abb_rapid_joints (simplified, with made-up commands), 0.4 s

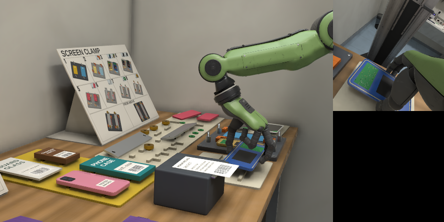R joints 18 -8 58 -108 -155, 373 -98 48, 5 -11 -99, -95 30 -8, 68, tips 15 4 124, 24 87 125, 6 87 126, -10 42 56. Torso joints 911. Base. Camera 426 898 345, 14 -97 -20, -99 -15 4
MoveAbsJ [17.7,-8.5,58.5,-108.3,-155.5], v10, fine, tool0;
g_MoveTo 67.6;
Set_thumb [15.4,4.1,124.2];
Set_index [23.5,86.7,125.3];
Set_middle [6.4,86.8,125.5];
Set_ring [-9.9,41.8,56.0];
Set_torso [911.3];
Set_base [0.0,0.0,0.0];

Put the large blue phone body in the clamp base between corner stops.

MoveAbsJ [12.2,-9.1,70.8,-107.6,-138.9], v150, fine, tool0;
g_MoveTo 52.7;
Set_thumb [15.6,15.9,124.2];
Set_index [23.8,81.4,125.3];
Set_middle [6.4,81.2,124.7];
Set_ring [-9.9,43.6,55.3];
